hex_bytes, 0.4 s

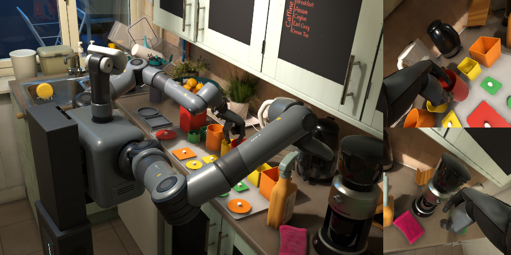R 352 611 938, 0 100 0, 100 0 4, 8, tips 17 29 123, 25 63 125, 6 44 75, -13 41 66. L 190 758 1401, 0 100 0, -96 0 -28, 8, tips 16 -29 123, 25 -64 124, 6 -44 75, -13 -40 66. Base. Camera 1826, 2 45 89, 100 -4 0

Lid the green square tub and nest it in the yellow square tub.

800800800800800800EBC800800800800800800800800800800800800BAA80CA677FD805773EB9800800800800800800800800800800800800800800800
